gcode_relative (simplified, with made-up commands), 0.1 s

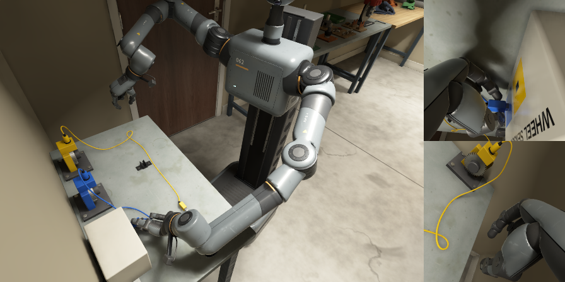R 450 -402 149, -12 -25 -96, 94 -33 -3, 19, tips 16 21 124, 26 71 125, 6 43 75, -13 40 67. L 720 21 49, 44 -89 -8, 38 11 92, 7, tips 15 -30 123, 25 -64 125, 6 -43 70, -13 -41 62. Base. Camera 881 416 769, -57 -45 -69, -65 75 5

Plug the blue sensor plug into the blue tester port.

T1 G91 G1 X0.0 Y0.0 Z0.0 A0.0 B0.0 C0.0 S19.7
T2 G91 G1 X-3.0 Y0.3 Z0.5 A1.5 B0.1 C3.7 S8.7
T2 M100 (middle) 0.0 0.5 1.9
T2 M100 (ring) 0.3 -1.0 1.7
